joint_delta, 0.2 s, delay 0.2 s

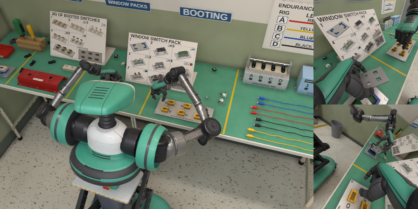R joints 79 40 -52 101 99 -88 -33, 483 -76 100, -10 -3 -99, -1 100 -3, 17, tips 15 24 125, 15 69 126, 7 44 74, -10 40 66, -21 39 60. L joints 43 54 -13 110 88 -77 14, 512 194 94, -22 -45 -86, -90 44 0, 32, tips 16 -13 124, 15 -76 125, 6 -44 63, -10 -41 57, -22 -41 52. Torso joints 153. Base. Camera -560 -522 1338, 61 27 -75, 34 -94 -6

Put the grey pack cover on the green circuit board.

R500500500500500500500499t500500500i500500500m500500500r500500500l500500500 L329594637595447587658485t501480497i501519496m500499500r500498499l500500500 B500500500
